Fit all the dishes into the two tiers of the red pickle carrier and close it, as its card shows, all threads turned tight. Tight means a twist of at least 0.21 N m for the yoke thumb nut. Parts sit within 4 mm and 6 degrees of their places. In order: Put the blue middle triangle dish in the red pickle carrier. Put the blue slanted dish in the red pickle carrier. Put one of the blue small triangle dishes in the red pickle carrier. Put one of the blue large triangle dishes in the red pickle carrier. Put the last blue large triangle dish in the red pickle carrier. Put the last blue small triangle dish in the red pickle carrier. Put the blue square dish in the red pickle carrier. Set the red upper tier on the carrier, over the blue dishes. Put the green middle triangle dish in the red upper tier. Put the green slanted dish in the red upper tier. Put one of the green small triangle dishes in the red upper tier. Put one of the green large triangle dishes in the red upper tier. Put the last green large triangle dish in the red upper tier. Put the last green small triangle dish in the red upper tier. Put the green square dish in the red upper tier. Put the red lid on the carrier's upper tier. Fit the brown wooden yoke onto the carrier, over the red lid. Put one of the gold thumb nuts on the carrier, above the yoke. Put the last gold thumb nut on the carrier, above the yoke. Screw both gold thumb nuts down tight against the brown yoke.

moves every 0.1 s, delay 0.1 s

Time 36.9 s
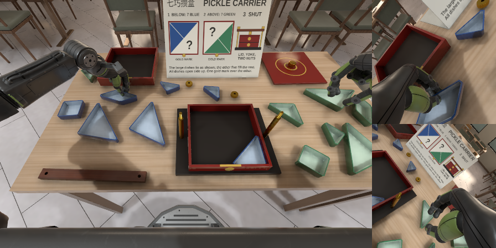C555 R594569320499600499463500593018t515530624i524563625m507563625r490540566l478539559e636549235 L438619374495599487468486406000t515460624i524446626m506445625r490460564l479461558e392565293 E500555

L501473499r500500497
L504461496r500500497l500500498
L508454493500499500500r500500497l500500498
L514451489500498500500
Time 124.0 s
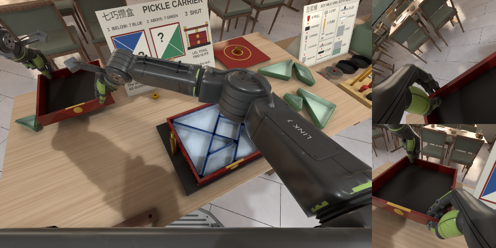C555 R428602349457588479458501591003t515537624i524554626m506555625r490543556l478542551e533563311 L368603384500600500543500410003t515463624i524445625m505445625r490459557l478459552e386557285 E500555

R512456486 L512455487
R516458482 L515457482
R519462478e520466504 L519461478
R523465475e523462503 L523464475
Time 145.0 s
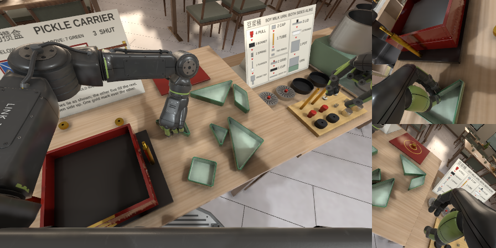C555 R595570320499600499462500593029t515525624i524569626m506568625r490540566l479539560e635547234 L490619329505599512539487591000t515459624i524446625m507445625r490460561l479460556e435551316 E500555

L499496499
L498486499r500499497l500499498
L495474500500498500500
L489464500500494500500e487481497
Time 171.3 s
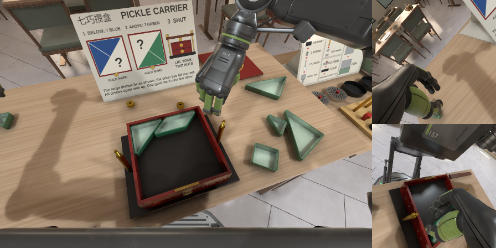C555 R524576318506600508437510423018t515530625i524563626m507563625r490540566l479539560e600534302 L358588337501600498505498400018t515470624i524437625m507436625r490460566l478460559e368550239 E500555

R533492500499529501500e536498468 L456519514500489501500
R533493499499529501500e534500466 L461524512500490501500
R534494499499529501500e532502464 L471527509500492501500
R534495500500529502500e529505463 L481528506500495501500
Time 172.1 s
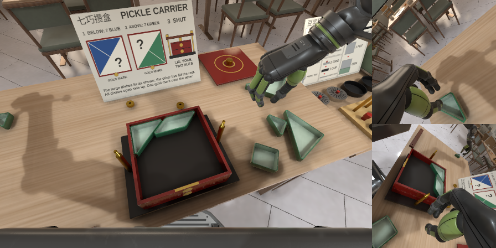C555 R552571319505600500400505501018t515530625i524563626m507563625r490540566l479539560e628537271 L333608345501600497527496404018t515470624i524437625m507436625r490460566l478460559e370552255 E500555

R536497500500529501500 L501499499
R536497500501529501500
R536497500501529501500
R536497500501529501500
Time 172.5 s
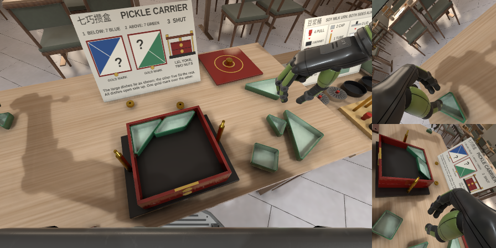C555 R568570319503600499410503544018t515530625i524563626m507563625r490540566l479539560e634542255 L333609345501600497527497404018t515470624i524437625m507436625r490460566l478460559e370552255 E500555

R535498499500528501500
R535499499500528501500
R533499500501526500500
R529499500501522500500
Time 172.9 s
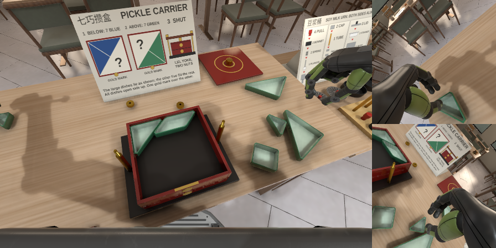C555 R583569320500600498438501578018t515530625i524563626m507563625r490540566l479539560e636548243 L333609345501600497527497404018t515470624i524437625m507436625r490460566l478460559e370552255 E500555

R523499500501517500500
R517500500500512500500
R510500500500507499500
hold
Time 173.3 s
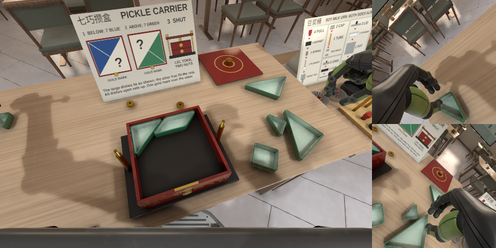C555 R593569320499600499461500592018t515530625i524563626m507563625r490540566l479539560e636551237 L333609345501600497527497404018t515470624i524437625m507436625r490460566l478460559e370552255 E500555

hold
hold
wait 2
L502498500
hold
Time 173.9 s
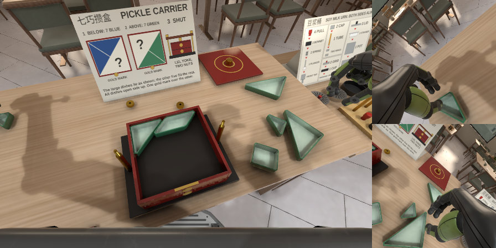C555 R594569320500600500463500593018t515530625i524563626m507563625r490540566l479539560e636551236 L333609345501600497527497404018t515470624i524437625m507436625r490460566l478460559e370552255 E500555

hold
hold
L500510500
L500521502500499500500e501501506
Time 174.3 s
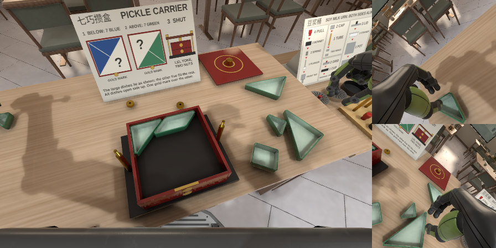C555 R594569320500600500463500593018t515530625i524563626m507563625r490540566l479539560e636551236 L333609345501600497527497404018t515470624i524437625m507436625r490460566l478460559e370552255 E500555

L501523502
L501518501
L500510499
hold
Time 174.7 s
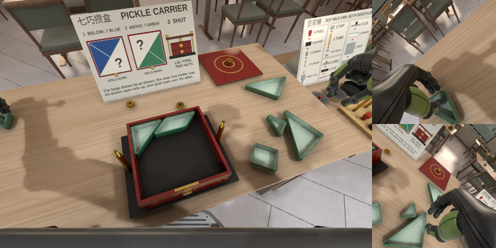C555 R594570320500600500463501593018t515530625i524563626m507563625r490540566l479539560e636551236 L333619346501600497528497404018t515470624i524437625m507436625r490460566l478460559e371554257 E500555

hold
hold
L501499500t500496500i500504500m500505500
hold
Lt500496500i500505500m500505500
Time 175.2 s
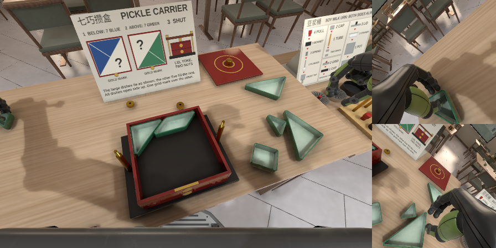C555 R594570320500600500463501593018t515530625i524563626m507563625r490540566l479539560e636551236 L333619346501600497528497404014t515468624i524439625m507439625r490460566l478460559e371554258 E500555

Lt500496500i500505500m500505500
Lt500496500i500505500m500505500
Lt500496500i500505500m500506500
Lt500496500i500505500m500505500
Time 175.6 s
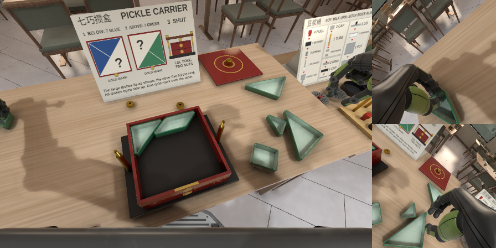C555 R594570320500600500463501593018t515530625i524563626m507563625r490540566l479539560e636551236 L333619346501600497528497404003t515463624i524445626m507445626r490460566l478460559e371554258 E500555

Lt500499500i500502500m500501500
Lt501494498i499503499m499503498r500500499
Lt501487495i498505497m499506496r500500497l500500498
Lt502484494i498507497m499507496l501500497
Lr500500497
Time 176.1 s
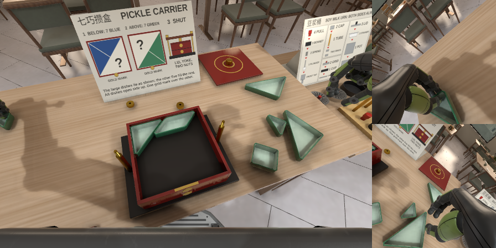C555 R594570320500600500463501593018t515530625i524563626m507563625r490540566l479539560e636551236 L333619346501600497528497404000t515462624i524447626m506447625r490460565l478460559e371554258 E500555

Li498508497m499508496r500500497l501499498
Lr500500497l500500498
L501495500r500500497l500500498
L503485499500502500500
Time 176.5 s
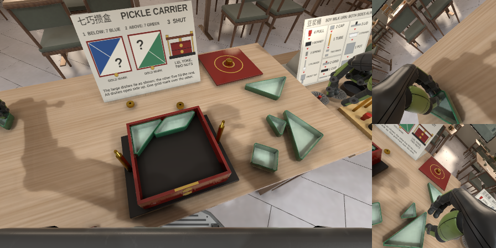C555 R594570320500600500463501593018t515530625i524563626m507563625r490540566l479539560e636551236 L333619346501600497528497404000t515461624i523447625m506447625r490460561l479460555e371554258 E500555

L506475498500504500500t502485494r500499497l500499498
L514468497500507500500
L524464495500510500500
L534465493500514500500t501485495m500507497r499499498l500499498
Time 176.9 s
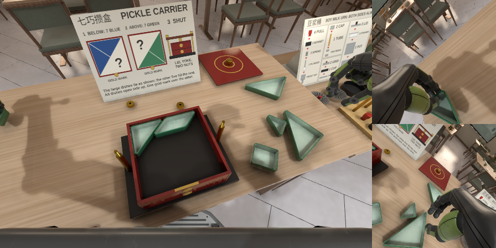C555 R594570320500600500463501593018t515530625i524563626m507563625r490540566l479539560e637551236 L336610345501600497522497402000t515461624i523447625m506447625r490459558l479459553e370552254 E500555

L542470490499517500500
L548475489499519499500
L550479489500520499500
L551483489500521499500
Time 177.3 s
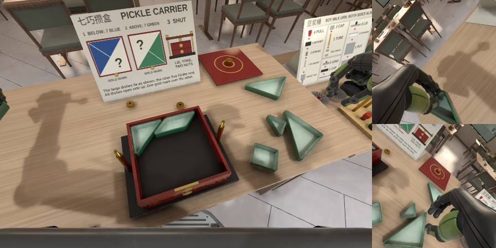C555 R594570320500600500463501593018t515530625i524563626m507563625r490540566l479539560e636551236 L353597341499600497498497400000t515461624i523447625m506447626r490458556l478458551e368550246 E500555

L552486489499521499500
L553488489499521499500
L553489489500521499500
L553491489500520499500
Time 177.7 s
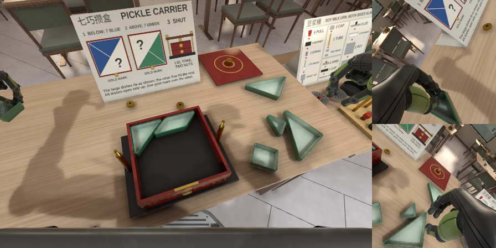C555 R594570320500600500463501593018t515530625i524563626m507563625r490540566l479539560e636551236 L375591336498600497467496406000t515461624i523447625m506447626r490458556l478458551e368550241 E500555

L553493488499520499500
L553494488499521499500
L553495489499521499500
L553496489500520499500
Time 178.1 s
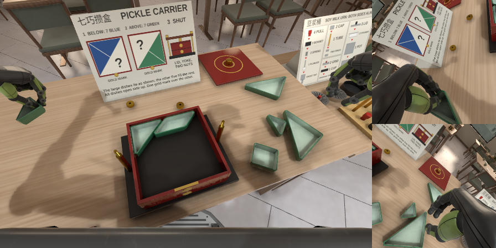C555 R594570320500600500463500593018t515530625i524563626m507563625r490540566l479539560e636551236 L398588331497600497440496420000t515461624i523447625m506447626r490458556l478458551e368550242 E500555

L553496488500520499500
L552496488500520499500
Re500501500 L553497488499521500500e504495524
L552498489499520500500e505494527
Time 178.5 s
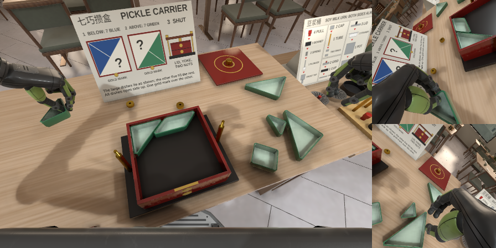C555 R594570320500600500463500593018t515530625i524563626m507563625r490540566l479539560e636551236 L421586326497600499419497442000t515461624i523447625m506447626r490458556l478458551e369550248 E500555

L552498489500520499500e507494529
L552499488500520499500
L552499488500520499500
L552500488500521499500
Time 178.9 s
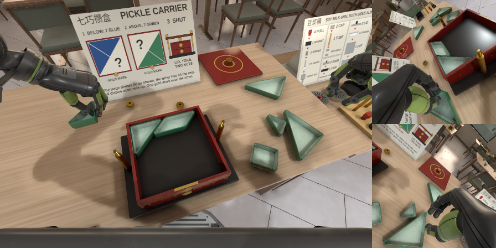C555 R594569320500600499463501593018t515530625i524563626m507563625r490540566l479539560e636551237 L444586320496600499405496470000t515461624i523447625m506447626r490458556l478458551e372546262 E500555

L552500488500521500500
L552501488500520500500e525494544
L551502488500520499500e529494543
L550503488500520499500
